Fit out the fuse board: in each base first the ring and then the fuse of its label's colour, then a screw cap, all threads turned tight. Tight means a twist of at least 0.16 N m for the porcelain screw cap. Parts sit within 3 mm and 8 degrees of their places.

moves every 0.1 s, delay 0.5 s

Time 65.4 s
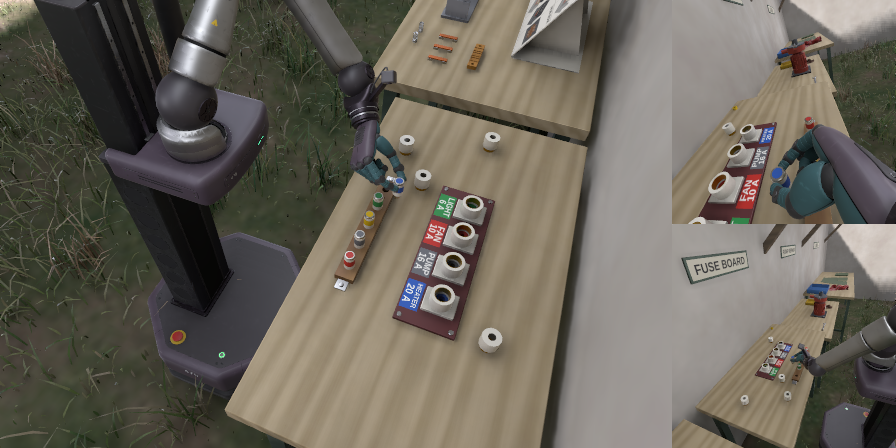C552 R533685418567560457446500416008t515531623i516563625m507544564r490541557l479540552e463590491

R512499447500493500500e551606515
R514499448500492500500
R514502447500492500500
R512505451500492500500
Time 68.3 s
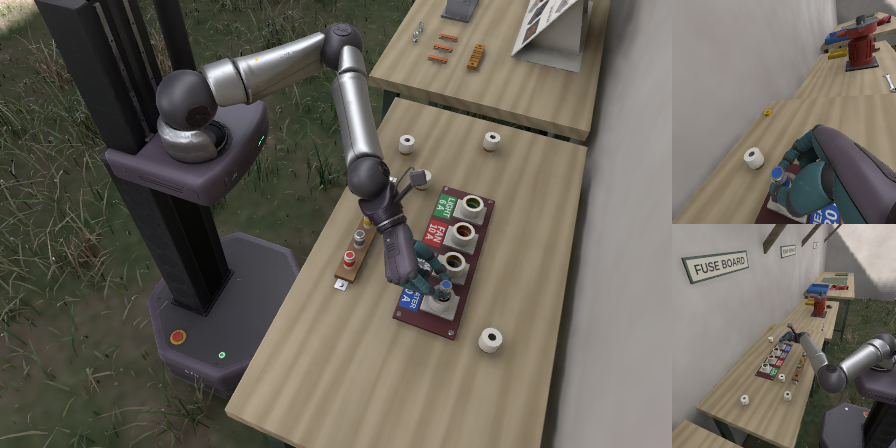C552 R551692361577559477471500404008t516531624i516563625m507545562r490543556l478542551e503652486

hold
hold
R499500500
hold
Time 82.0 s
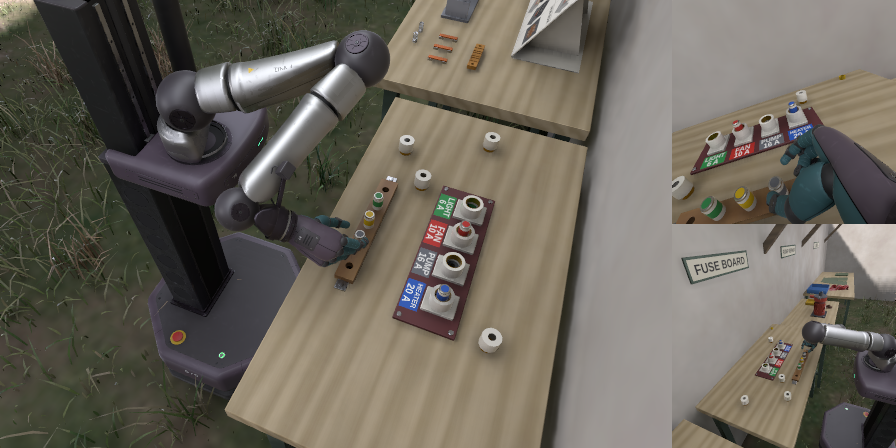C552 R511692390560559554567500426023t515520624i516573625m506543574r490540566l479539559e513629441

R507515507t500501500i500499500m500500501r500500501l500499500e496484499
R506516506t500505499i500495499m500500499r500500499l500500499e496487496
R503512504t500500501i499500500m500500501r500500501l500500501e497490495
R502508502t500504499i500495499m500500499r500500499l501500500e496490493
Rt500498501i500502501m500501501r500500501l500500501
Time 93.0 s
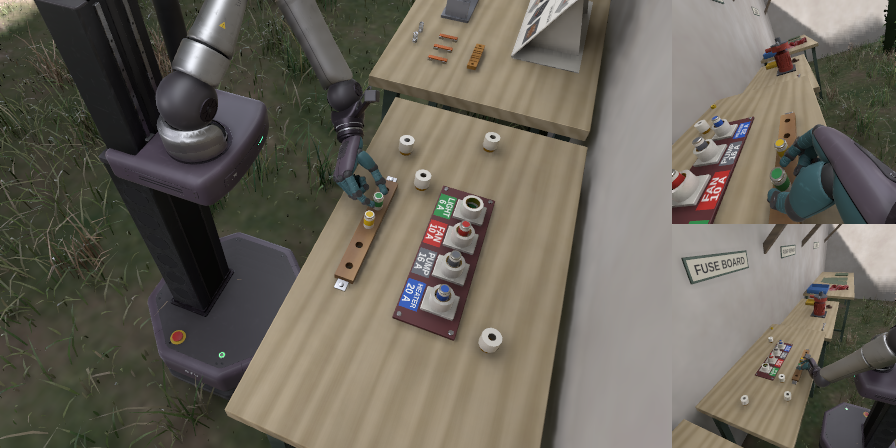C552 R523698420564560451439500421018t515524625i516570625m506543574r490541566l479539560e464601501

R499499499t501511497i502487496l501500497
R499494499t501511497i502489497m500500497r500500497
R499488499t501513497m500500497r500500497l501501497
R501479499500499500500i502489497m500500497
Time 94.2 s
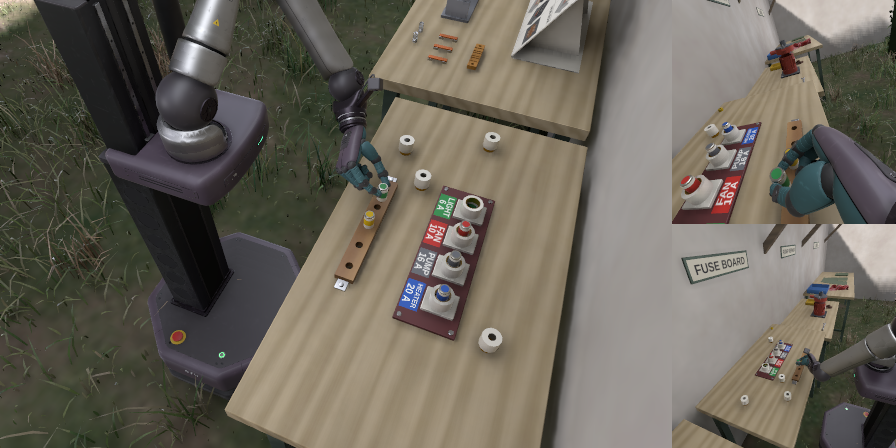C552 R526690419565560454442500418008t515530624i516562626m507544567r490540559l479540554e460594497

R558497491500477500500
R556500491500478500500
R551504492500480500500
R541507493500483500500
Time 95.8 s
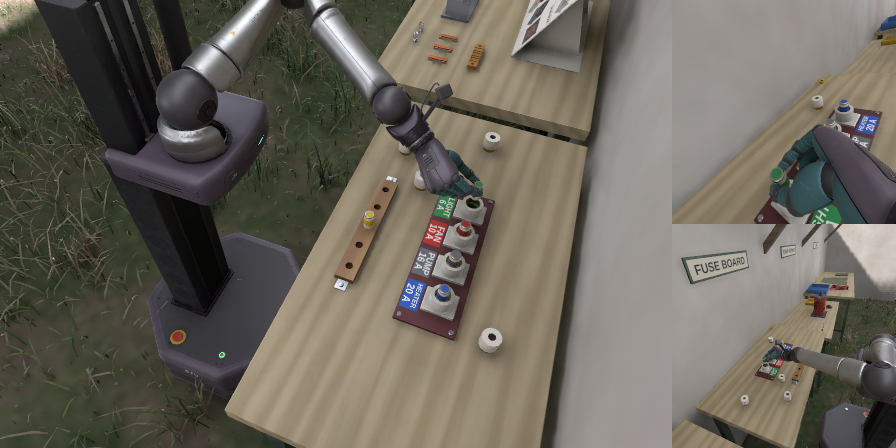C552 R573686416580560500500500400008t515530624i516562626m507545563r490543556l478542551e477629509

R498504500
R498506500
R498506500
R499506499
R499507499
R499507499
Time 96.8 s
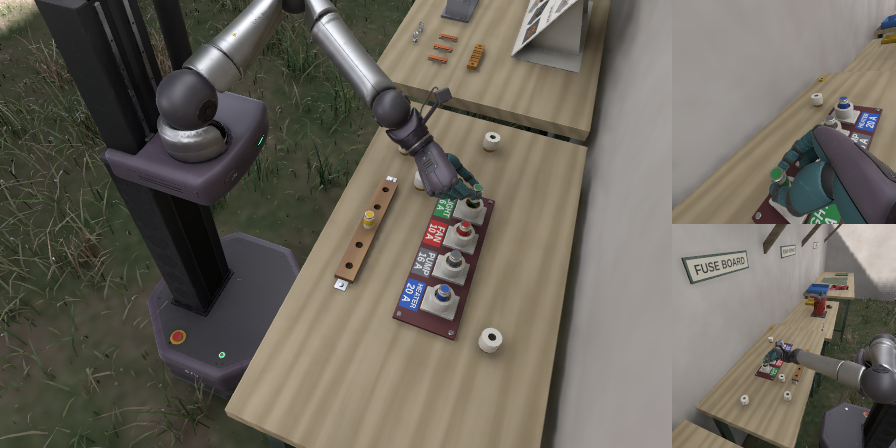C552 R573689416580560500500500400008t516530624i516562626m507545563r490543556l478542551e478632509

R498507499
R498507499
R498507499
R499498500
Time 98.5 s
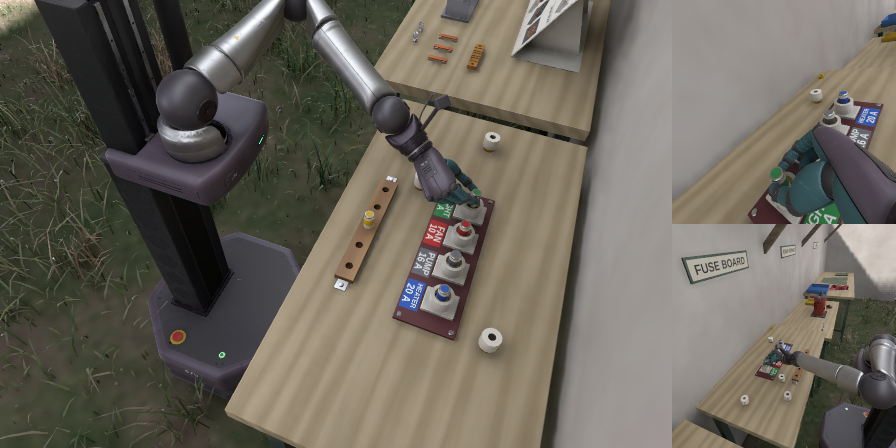C552 R573692416580560500500500400008t516530624i516562626m507545563r490543556l478542551e478637510

hold
hold
R498499499
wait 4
R499501499
R499504499t501511497i501489497
R499506499
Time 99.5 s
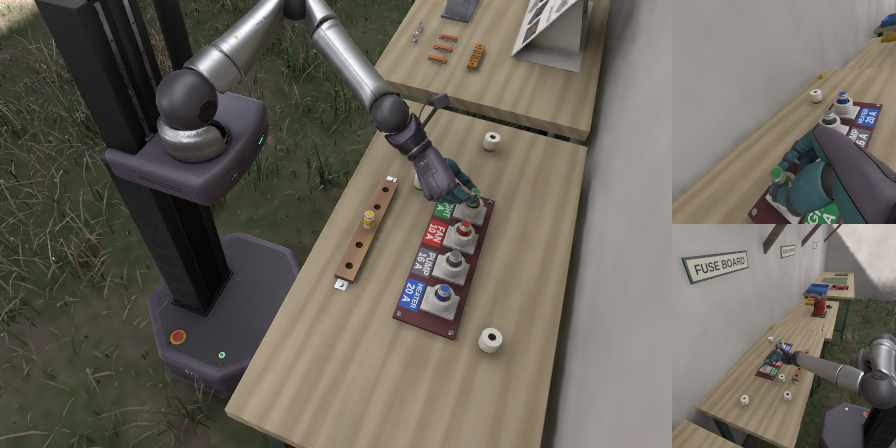C552 R573692416580560500500500400008t515530624i516562626m507545563r490543556l478542551e478637510

R499507499
R499507500
R499498500
hold
Rt498510497
hold
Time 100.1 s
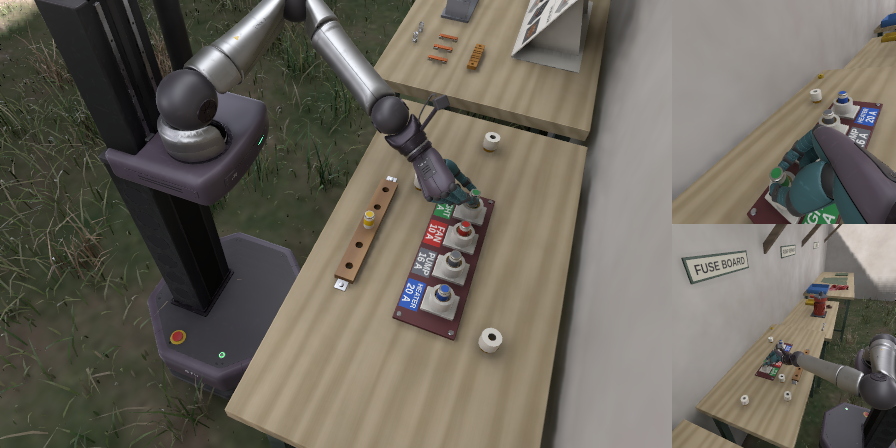C552 R573692416580560500500500400008t516530624i515562626m507545563r490543556l478542551e478638510

hold
hold
R499498500
R499497500
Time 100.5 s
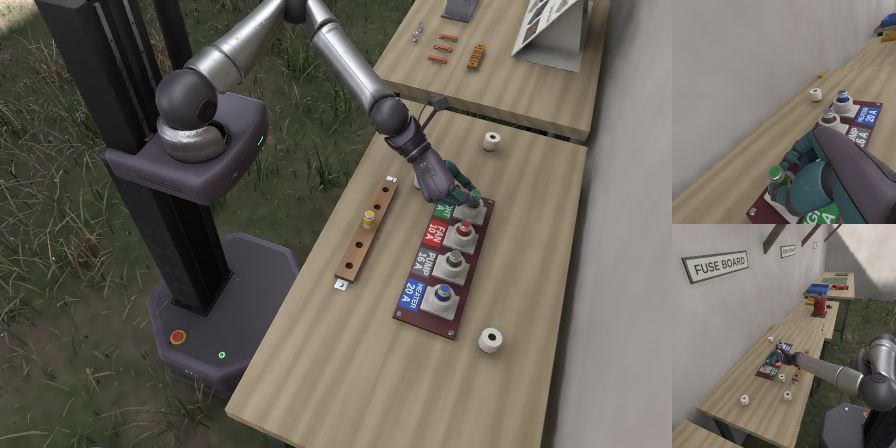C552 R573693416580560500500500400008t517531624i515563626m507545563r490543556l478542551e478639511

hold
R499498501
hold
hold
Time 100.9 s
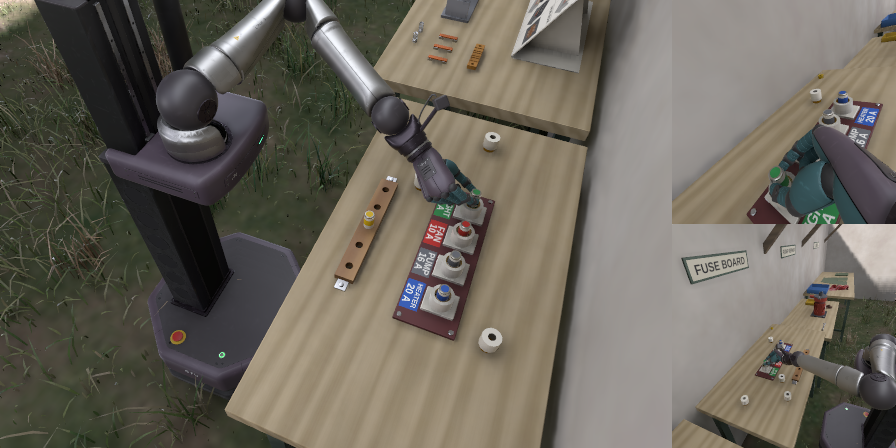C552 R573692416580560500500500400008t515531624i515563626m507545563r490543556l478542551e478638510

hold
hold
R498500499
R498503499
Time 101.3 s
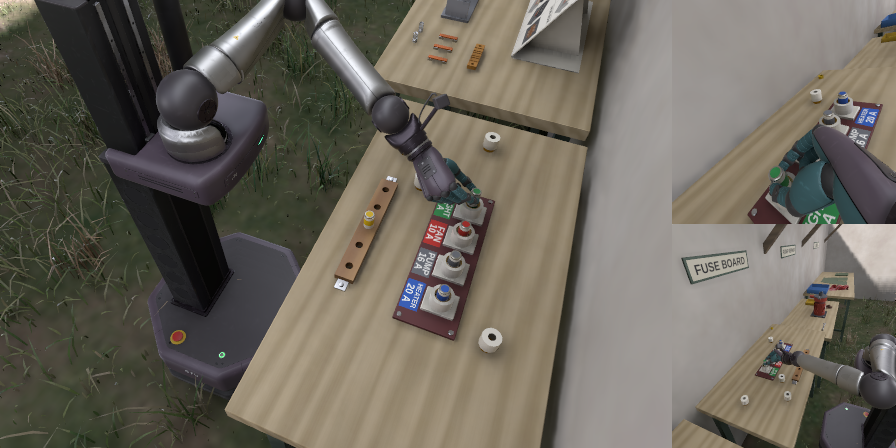C552 R573692416580560500500500400008t515531624i515563626m507545563r490543556l478542551e478637510

R498505499
R498507499
R499507499
R499499499i502488496
R499498500
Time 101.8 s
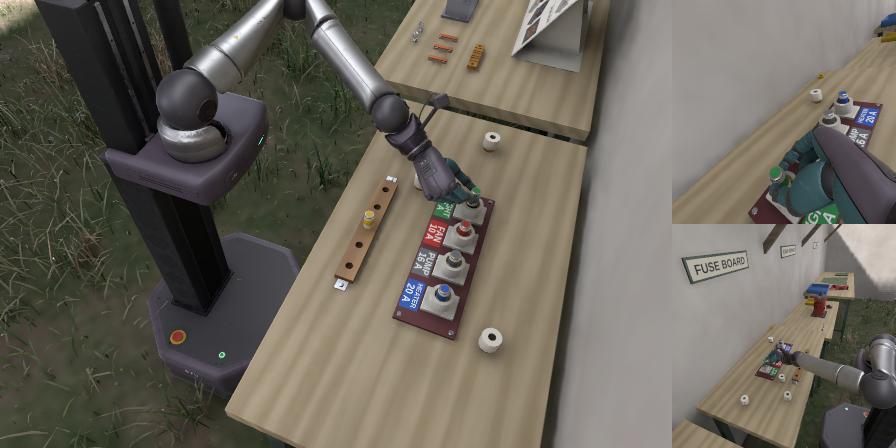C552 R573692416580560500500500400008t515531624i515563626m507545563r490543556l478542551e478637510

hold
hold
hold
hold
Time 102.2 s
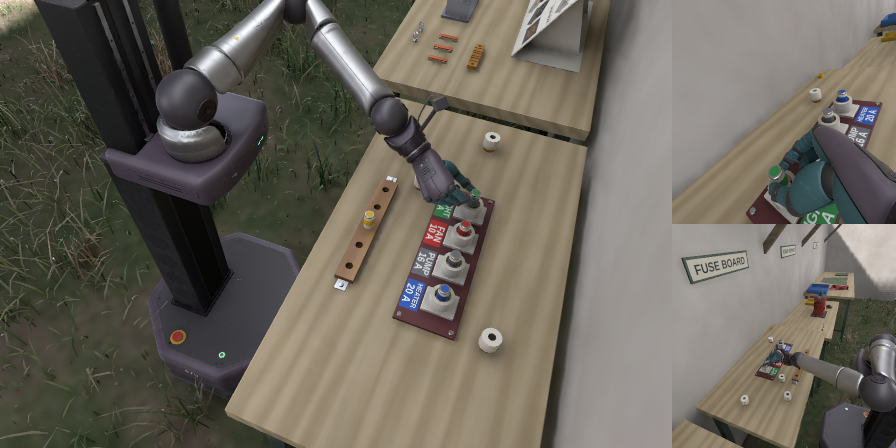C552 R572693416580560500500500400008t517531624i515563626m507545563r490543556l478542551e478639511

hold
R499500500
hold
R499501500
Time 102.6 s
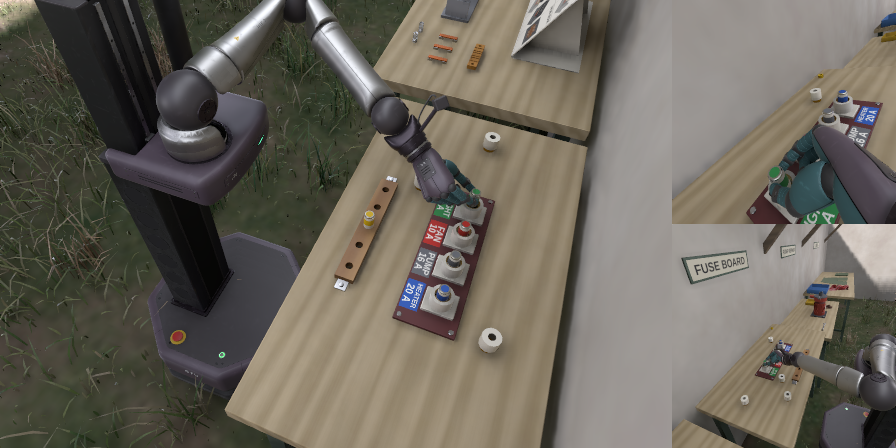C552 R573693416580560500500500400008t516530624i515562626m507545563r490543556l478542551e478639511

R499502499
hold
Rt499511497
R499501500
R499500500
R498499499
hold
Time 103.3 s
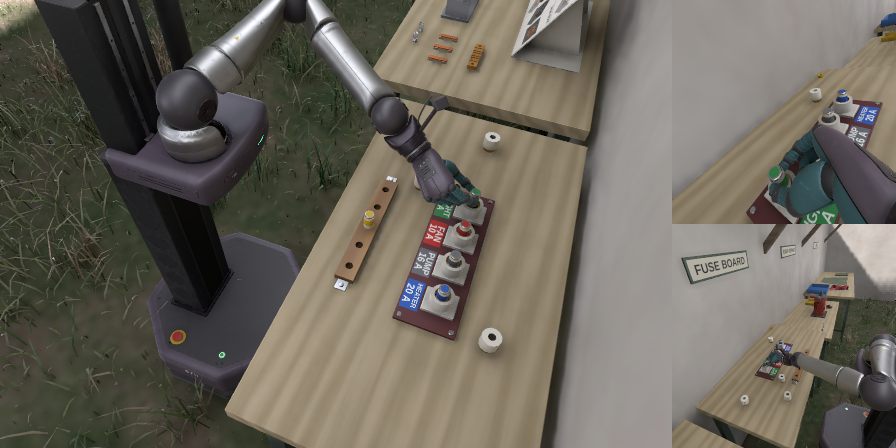C552 R573693416580560500500500400008t516530624i515562626m507545563r490543556l478542551e478639511

R499498500
R499498501
hold
R500498499
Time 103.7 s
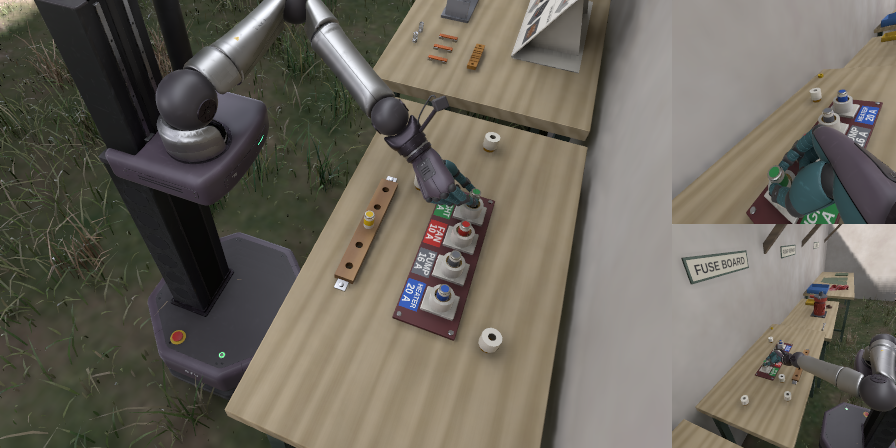C552 R573693416580560500500500400008t516530624i515562626m507545563r490543556l478542551e478639511

R501497498
R501498498
R500499498
R499501499
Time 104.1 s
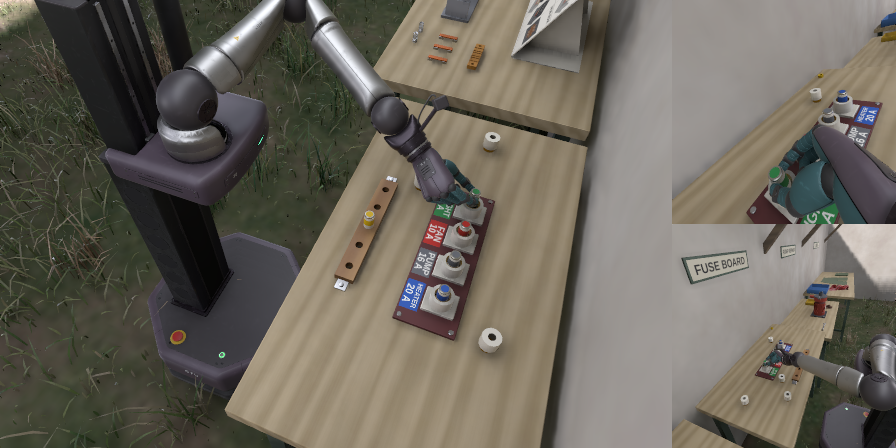C552 R573693416580560500500500400008t515530624i515562626m507545563r490543556l478542551e478638511

hold
R499501500
R499501500
R499502500
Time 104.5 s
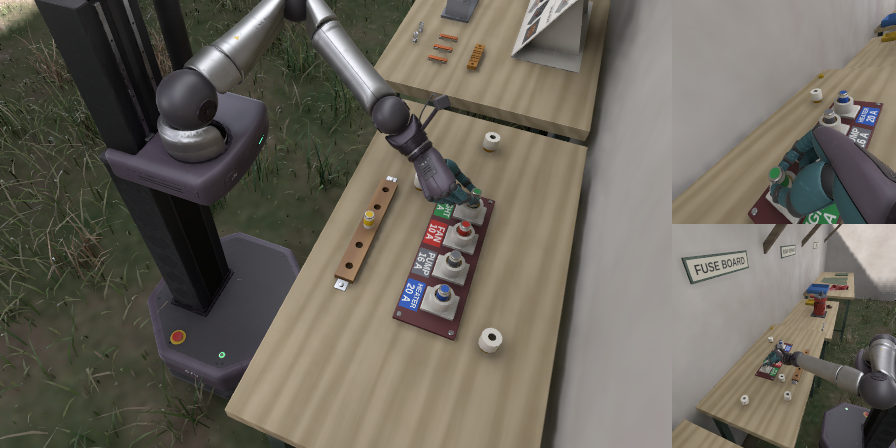C552 R573692416580560500500500400008t514530624i515562626m507545563r490543556l478542551e478638510

hold
R498502500t502511497
R498501500
R497500499
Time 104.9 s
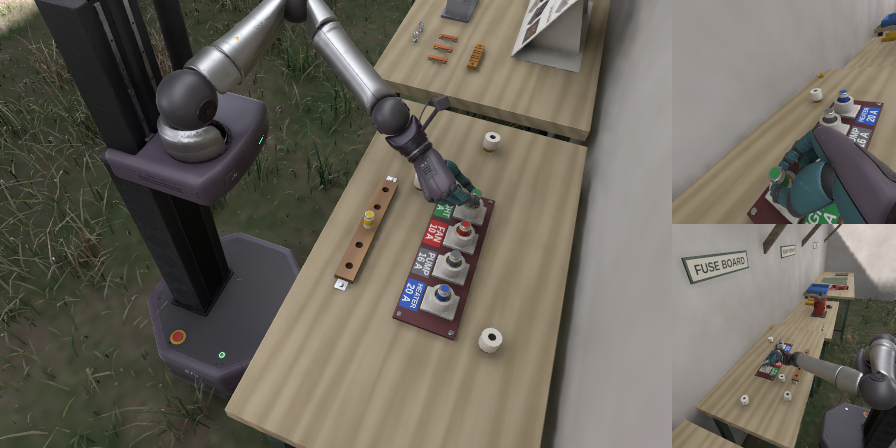C552 R573693416580560500500500400008t514530624i515562626m507545563r490543556l478542551e478638510

R498499498
R499499499
R500500500
R500501500
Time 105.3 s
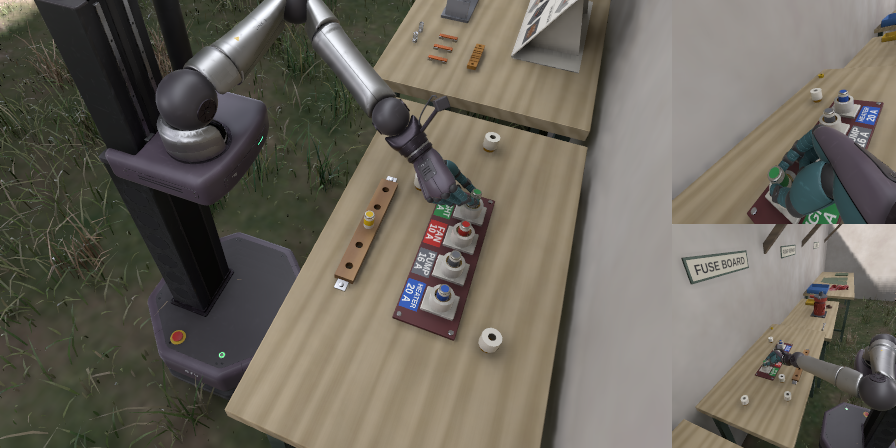C552 R573693416580560500500500400008t515530624i516562626m507545563r490543556l478542551e478639510

R499502500
hold
R498501499
R497500499
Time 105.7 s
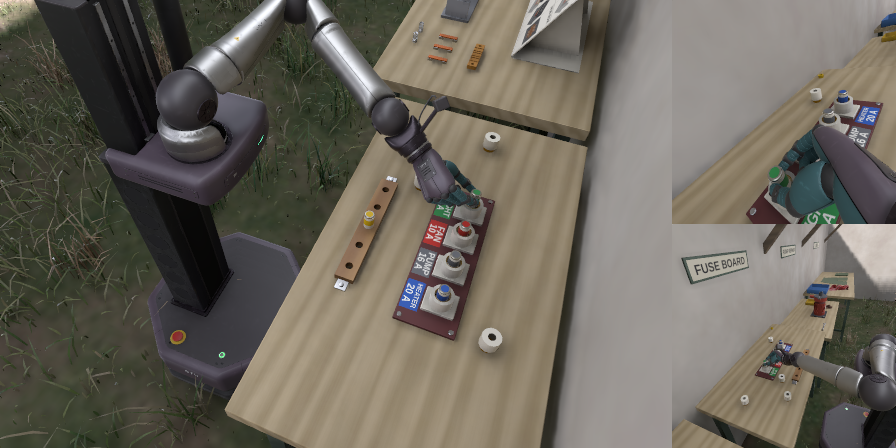C552 R573693416580560500500500400008t515530624i516562626m507545563r490543556l478542551e478639510

hold
R498500500
hold
hold
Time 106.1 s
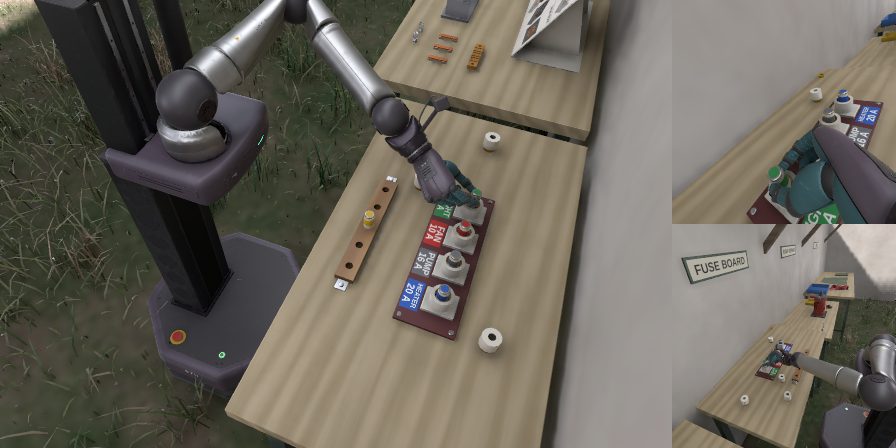C552 R573693416580560500500500400008t516530624i516562625m507545563r490543556l478542551e478639510

hold
R497500500
R496499500
R497499500
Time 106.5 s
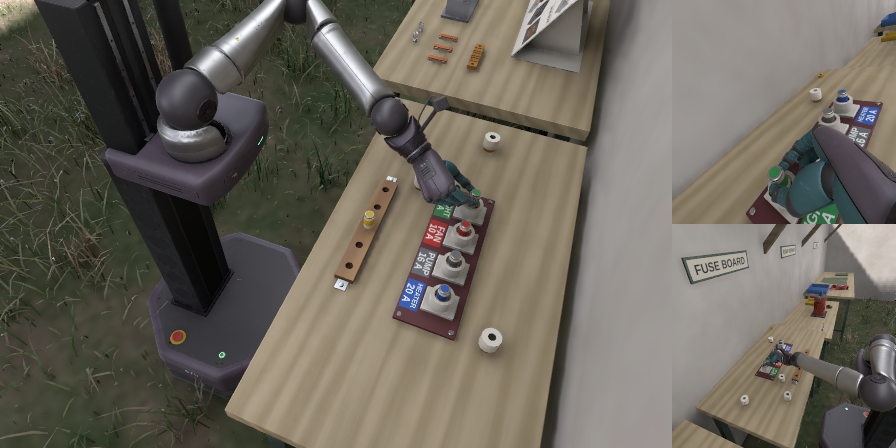C552 R573693416580560500500500400008t516530624i516562625m507545563r490543556l478542551e478639511

R498498501
R499498501
hold
R499497501
R500497501
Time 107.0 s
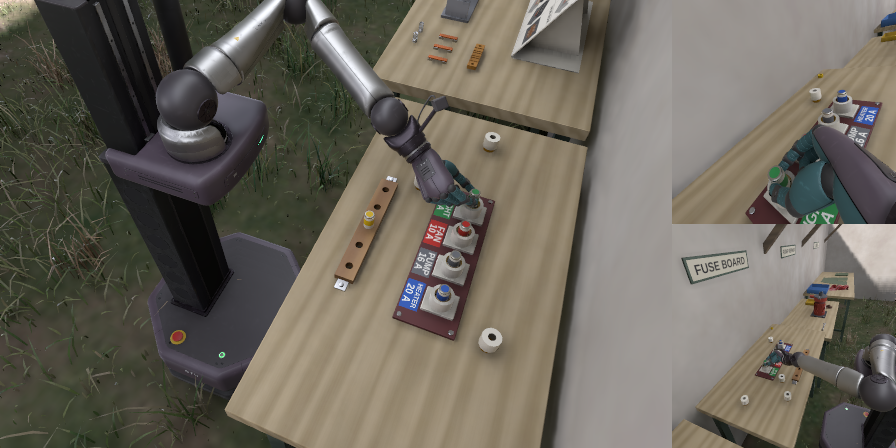C552 R572693416580560500500500400008t516530624i516562625m507545563r490543556l478542551e478639511

hold
R499500500
hold
R498502499
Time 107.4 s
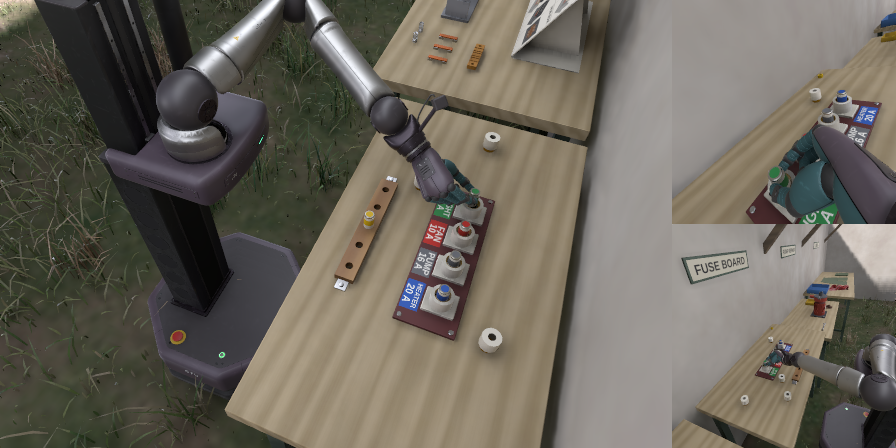C552 R572693417580560500500500400008t515530624i515562625m507545563r490543556l478542551e478639511

hold
R499502499
R499502500
hold
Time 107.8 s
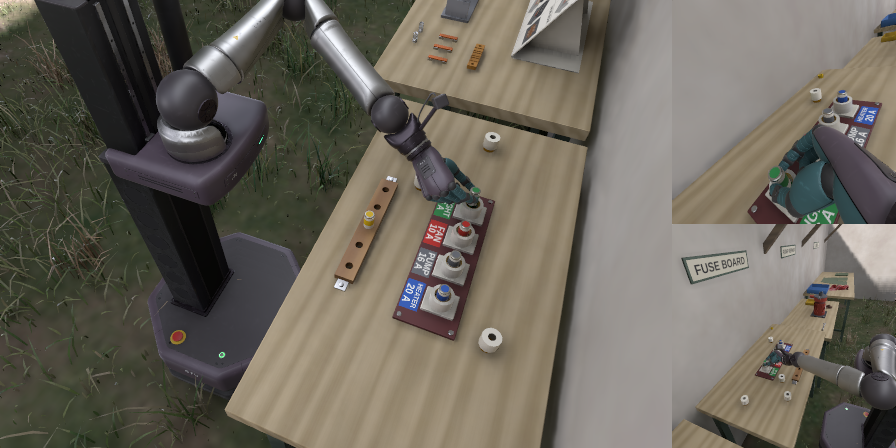C552 R572692417580560500500500400008t515530624i515562625m507545563r490543556l478542551e477637511

R499501499
R499500499
R501499500
R501499500
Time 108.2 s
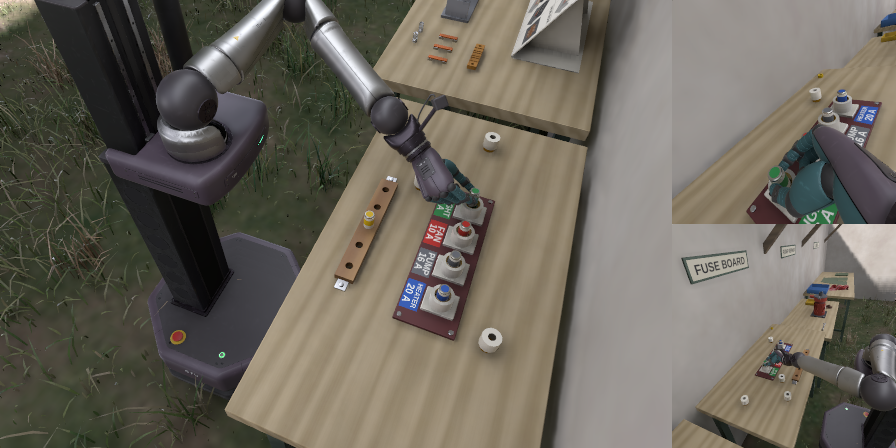C552 R572693417580560500500500400008t515530624i515562625m507545563r490543556l478542551e477638511

R501498499
R501498498
hold
R500497498
R499497497
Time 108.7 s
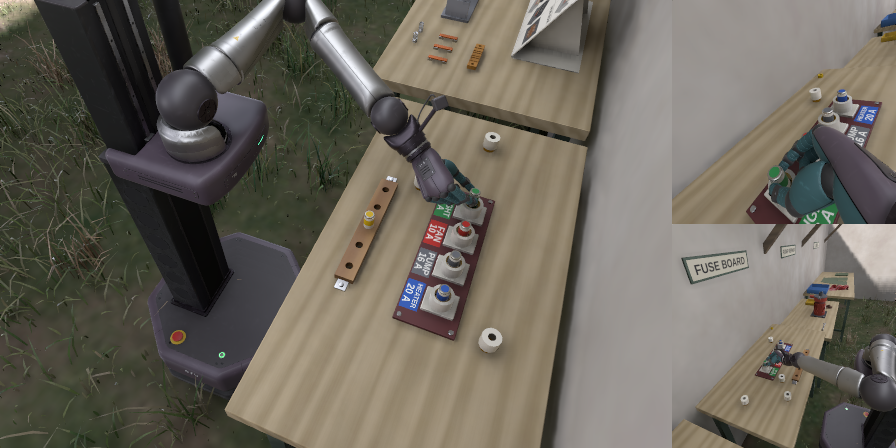C552 R572693417580560500500500400008t516530624i516562625m507545563r490543556l478542551e478639511

hold
R498499498
R498501499
hold
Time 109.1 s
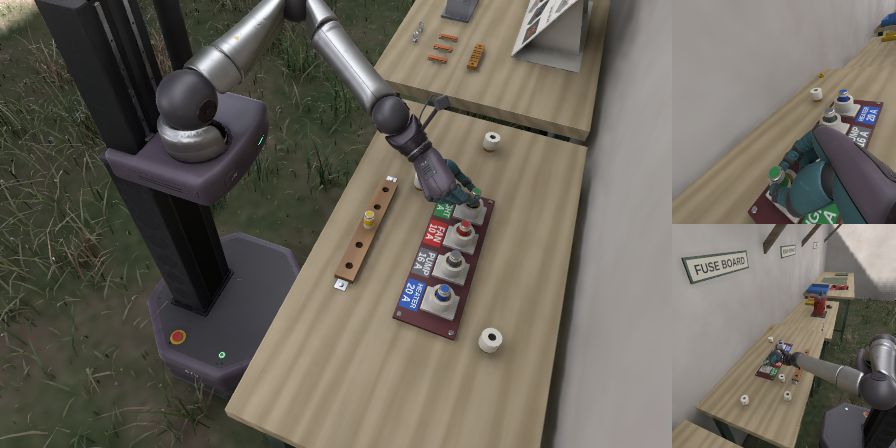C552 R573693417580560500500500400008t515530624i515562625m507545563r490543556l478542551e478638510

R499502500
R499502500
R499502500
R499502499
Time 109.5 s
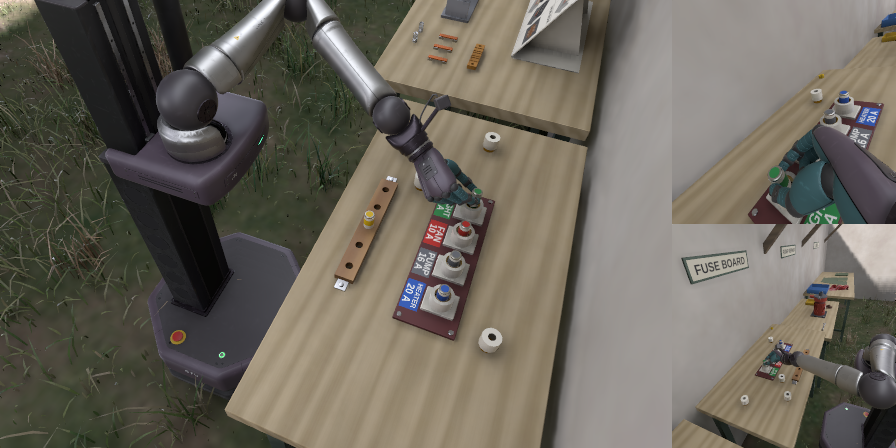C552 R573692416580560500500500400008t515530624i515562625m507545563r490543556l478542551e478638510

R499501500
R499501500
R498501500
R498502500t500512497
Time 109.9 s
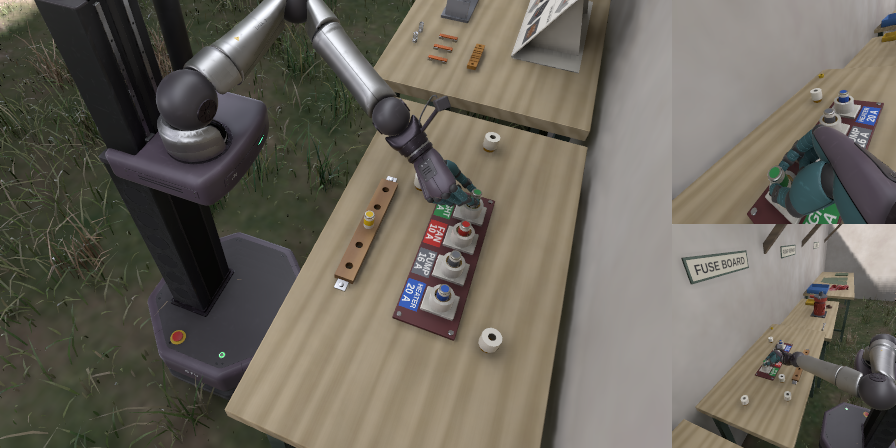C552 R573693416580560500500500400008t515530624i515562625m507545563r490543556l478542551e478639510

hold
R499502499
R499502499
R499502499
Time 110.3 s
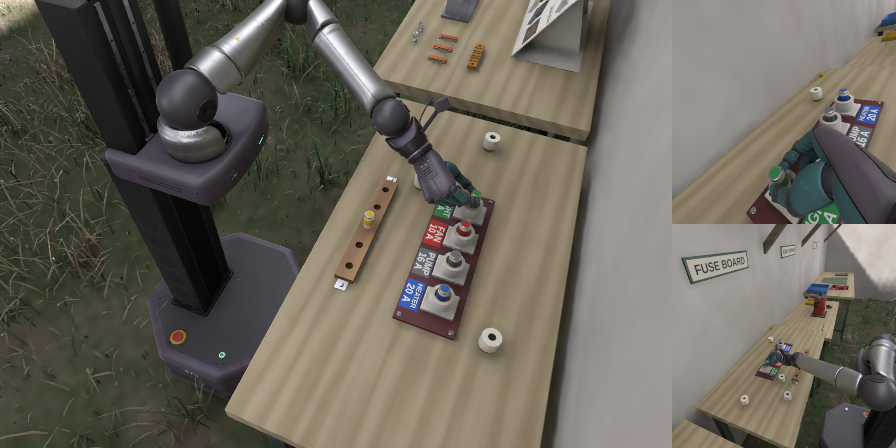C552 R573694416580560500500500400008t515530624i515562625m507545563r490543556l478542551e478639510

hold
R499501499
R499501500
R499502499
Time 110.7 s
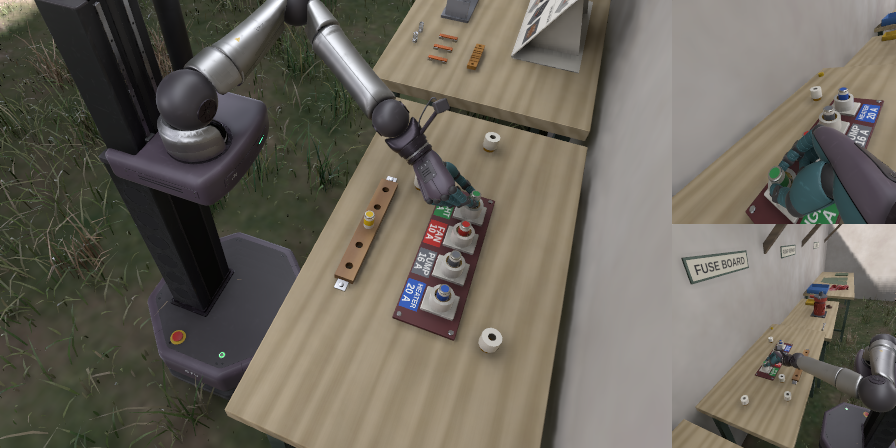C552 R573695416580560500500500400008t515530624i515562625m507545563r490543556l478542551e478640511

hold
R498502500
R498502500
R499503500
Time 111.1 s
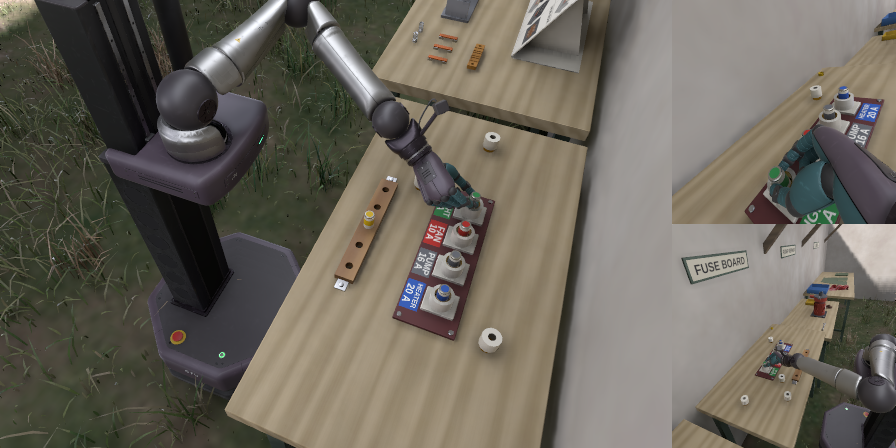C552 R573695416580560500500500400008t515530624i515562625m507545563r490543556l478542551e479641511

hold
hold
hold
R499501500
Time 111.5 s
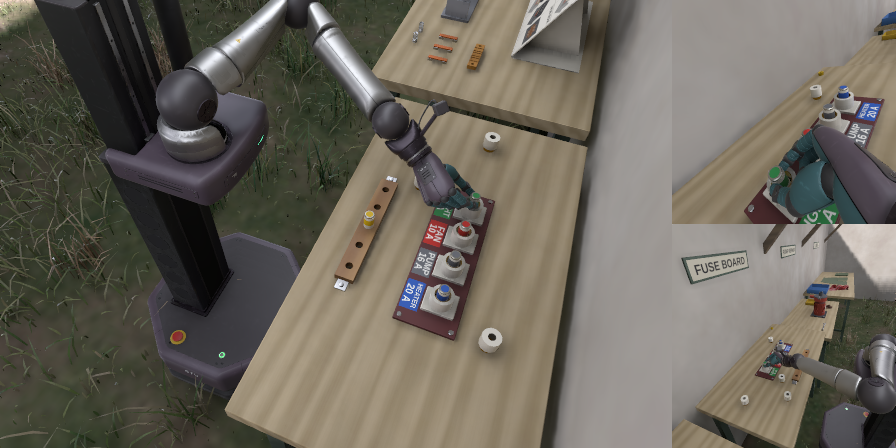C552 R573696416580560500500500400008t515530624i515562625m507545563r490543556l478542551e479642511

hold
R499499499500500500500
hold
hold
hold
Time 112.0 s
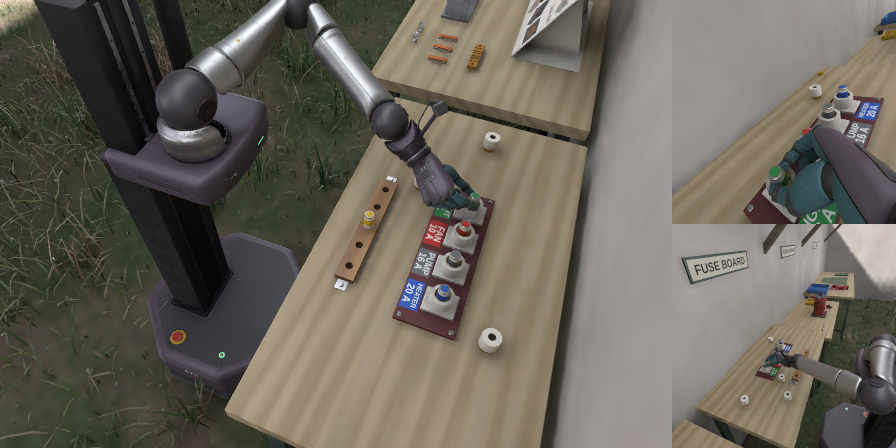C552 R573696416580560500500500400008t516531624i515562626m507545563r490543556l478542551e479643511

hold
Rt499507498i501492498
R499499500t500502500i500498500
Rt500498500i500501500
Rt500496500i500503500
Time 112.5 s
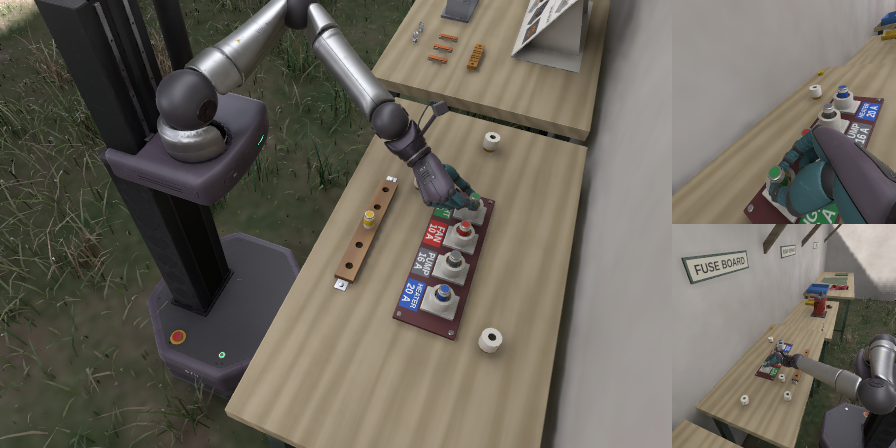C552 R573696416580560500500500400008t516531624i515562626m507545563r490543556l478542551e478643511

Rt500496500i500504500
Ri500503500
Ri500502500m500499503r500499502l500499501
Rm500499506l500500503
R499498499m500500506r500499505l500499504
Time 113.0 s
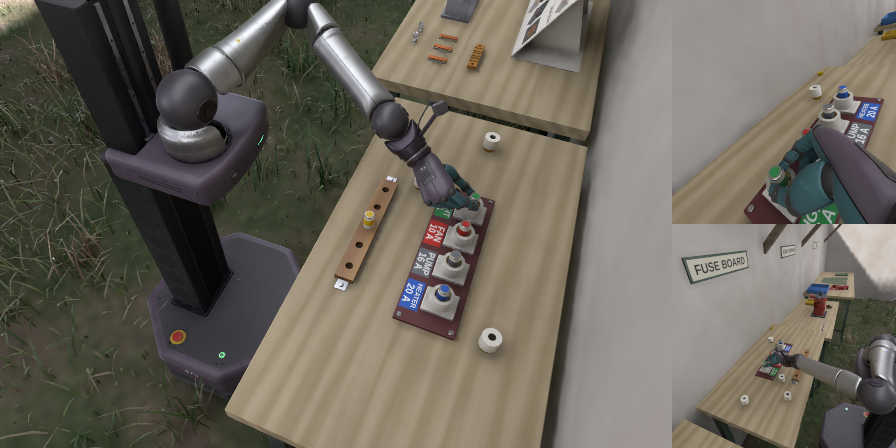C552 R573696416580560500500500400010t516529625i515563626m507545563r490543556l478542551e478642511

R499493499m500498504l501497504
R499486499t499500500m500500505r500499507l501498505
R499475499m499500505
R498465499r500499503
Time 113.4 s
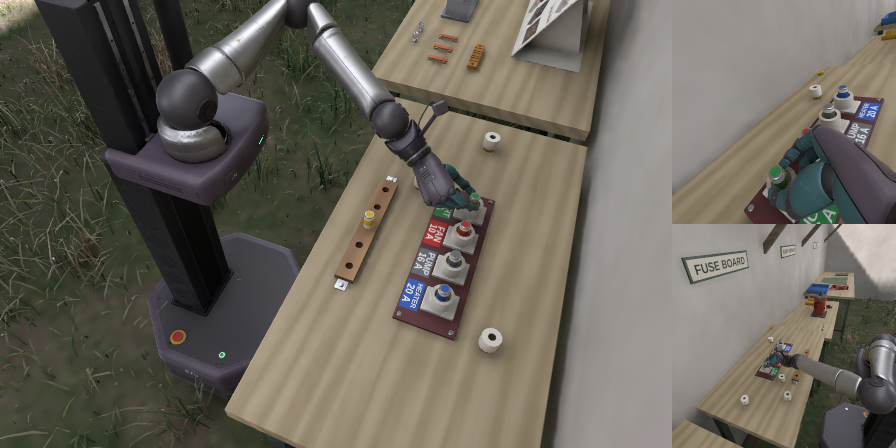C552 R573696416580560500500500400015t516526625i515567626m507544563r490543556l478542551e478642511

R498463499r500500502l500500502
R498466499
R499474499
R499482500
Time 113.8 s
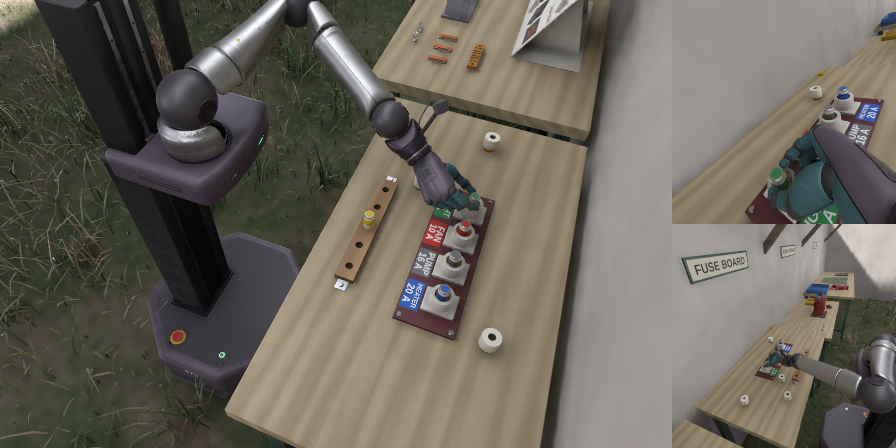C552 R573694416580560500500500400015t516525625i515568626m507542570r490541562l479539556e478641511

R499489500
hold
hold
hold
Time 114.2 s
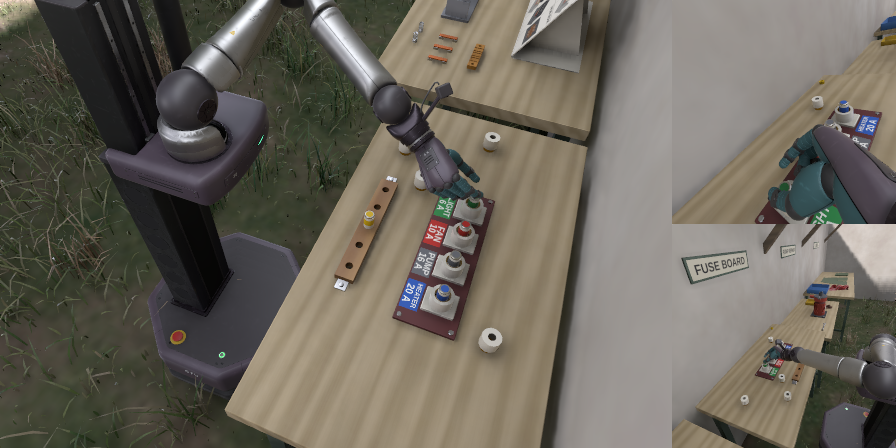C552 R573684416580560500500500400015t515525625i515568626m506543574r490540566l478539560e477627508

hold
Rt500499500i500502500m500500501
Rt500491502i501511502m500501512
Rt500478502i503524502m499512533
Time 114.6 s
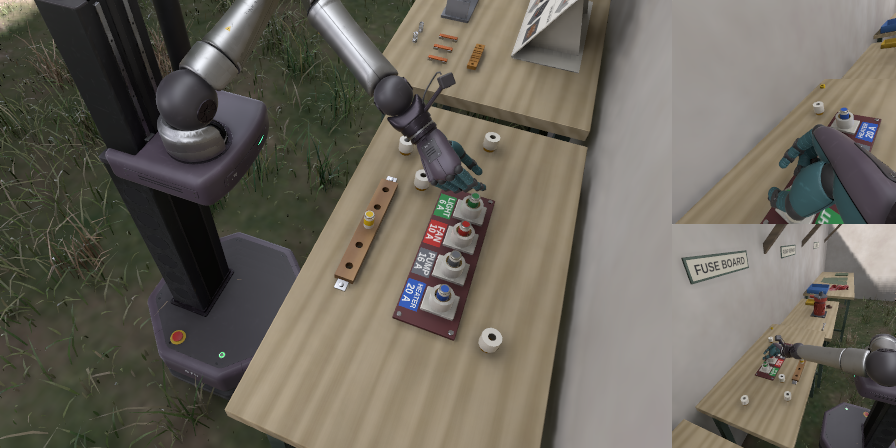C552 R573680416580560500500500400015t515525625i515568626m506543574r490541566l478539560e476619505

Rt500469499i506530499m498542547
Rt500472496i506525496m500554537
Ri505514497m502548516
Rm502527502
hold
Rm500504499
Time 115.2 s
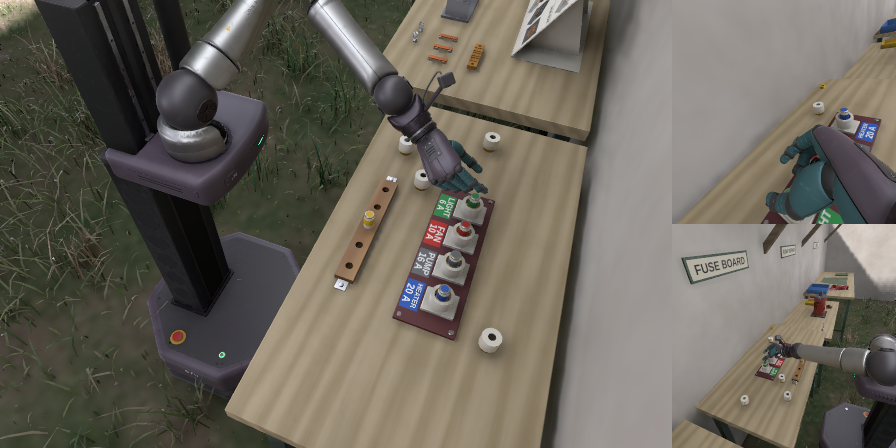C552 R573680416580560500500500400025t515520626i516576628m506543582r490541566l478539560e476619505

hold
hold
hold
B504500500
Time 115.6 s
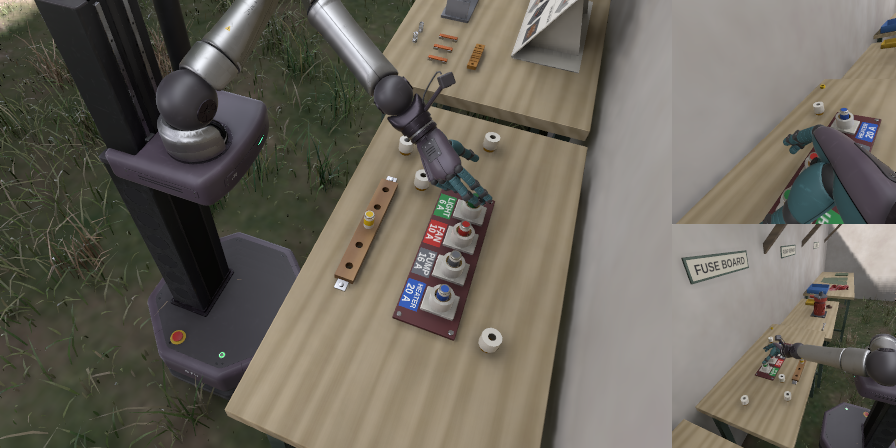C552 R573680416580560500500500400096t515488623i523605624m506603626r490541566l478539560e476619505

B514500500
B524500500
B526500500
B516500500
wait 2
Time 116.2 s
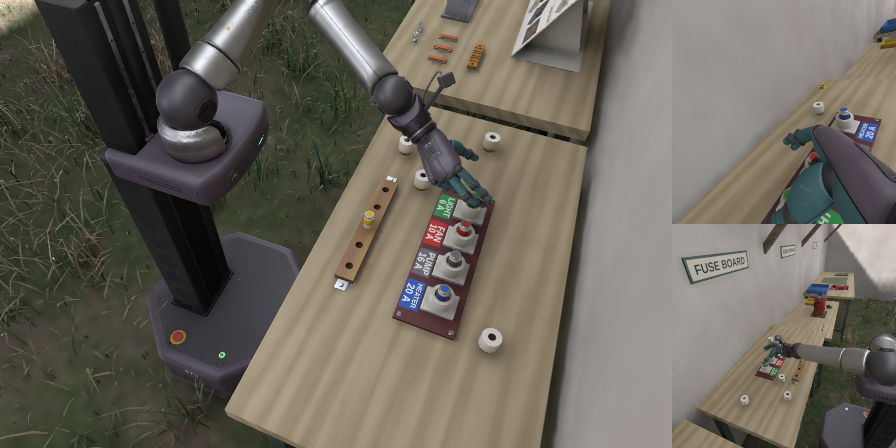C552 R573679416580560500500500400096t515488623i523606624m506607625r490541566l478539560e476619505

hold
hold
hold
hold
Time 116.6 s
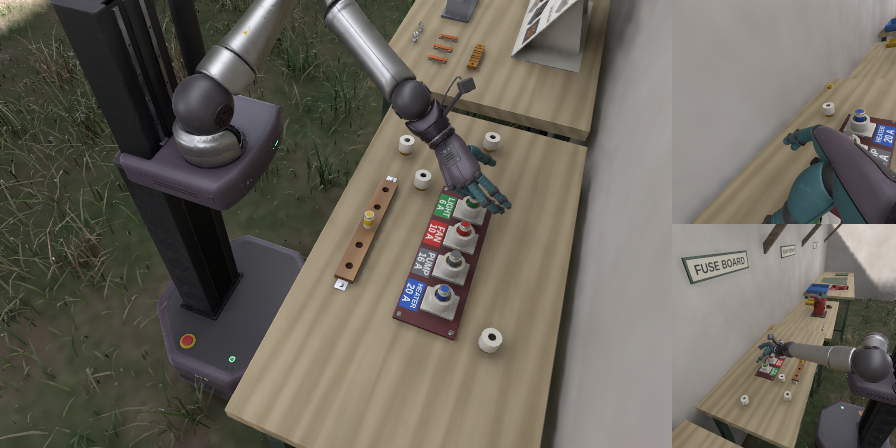C552 R582680413580560500500500400096t515488623i523606624m506607625r490541566l478539560e484619502

hold
hold
hold
hold
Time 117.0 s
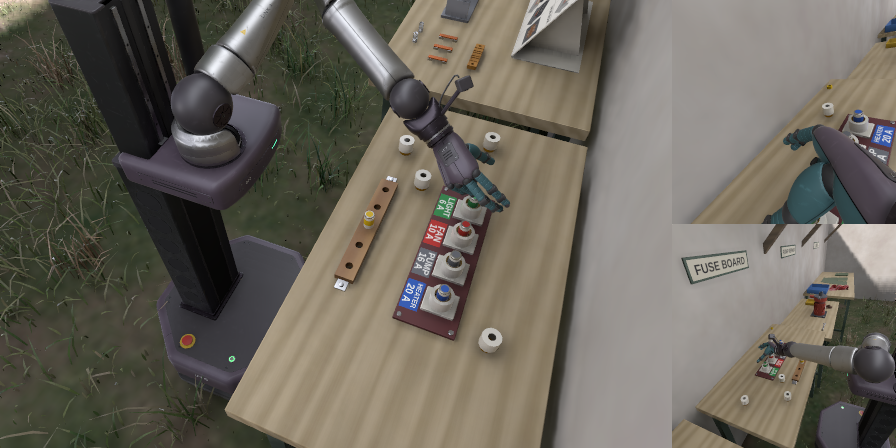C552 R581680413580560500500500400096t515488623i523606624m506607625r490541566l478539560e484619502

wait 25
R500491502500496501500t500514502i500488501m500491500
R501483506501490504500t500518502i500484501m500488500
R505480516500476510500t500516501i500486500m500488500
R510483527500462516500t500511500i500488500m500488500
R514488536497450520500t500505500i500494500m500488500
R517491542495444522500t500507500i500494500m500489500
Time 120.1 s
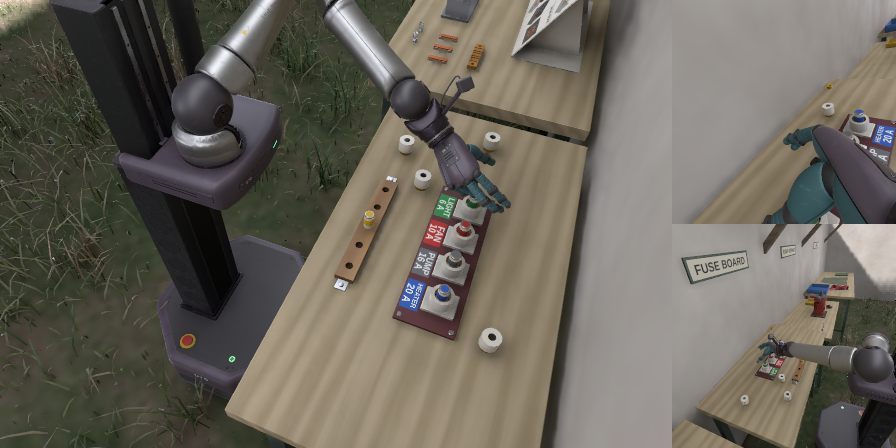C552 R581680413580560500500500400096t515488623i523606624m506607625r490541566l478539560e484619502

R517495545492441522500i500496500m500495500
R518497547489440521500t500499500i500499500m501500500e525485466
R518501548486440520500t501503500i500497500m500498500r500500499l501500499e525494470
R518503550484440518500t500501500i500499500r500499500e525503474
